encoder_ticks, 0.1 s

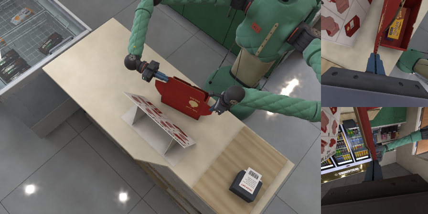R joints 88 49 -88 85 -2 69 87, 838 -164 263, -26 97 0, -96 -26 -6, 2. L joints 114 43 -106 108 -74 66 -14, 769 104 196, 14 -28 -95, -96 -27 -7, 2. Torso joints 605. Base. Camera 1446 279 1499, -34 -26 -90, -69 72 5
3053,2604,1051,3012,2027,2836,3038,2,3342,2537,837,3276,1209,2803,1894,2,605,0,0,2048

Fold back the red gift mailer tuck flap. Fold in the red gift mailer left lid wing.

3053,2605,1051,3013,2027,2836,3039,0,3342,2537,837,3276,1209,2803,1895,0,606,0,0,2048
